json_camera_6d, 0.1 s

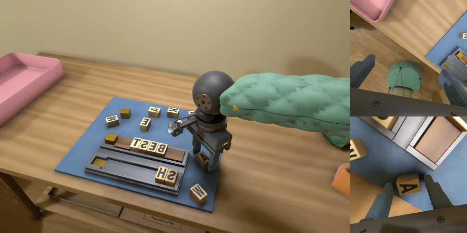R 76 108 591, -1 76 66, -54 -56 63, 54. L -437 -147 432, -1 75 66, 99 -9 12, 110. Camera 1305, 1 -75 -66
{"right": {"position": [0.076, 0.108, 0.591], "rotation": [-0.841, 0.347, -0.415, -0.541, -0.556, 0.631], "gripper": 0.054}, "left": {"position": [-0.437, -0.147, 0.432], "rotation": [-0.149, -0.651, 0.744, 0.989, -0.089, 0.120], "gripper": 0.110}}

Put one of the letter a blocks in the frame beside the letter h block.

{"right": {"position": [0.076, 0.108, 0.591], "rotation": [-0.841, 0.346, -0.416, -0.541, -0.556, 0.631], "gripper": 0.025}, "left": {"position": [-0.437, -0.147, 0.433], "rotation": [-0.149, -0.652, 0.744, 0.989, -0.090, 0.119], "gripper": 0.110}}
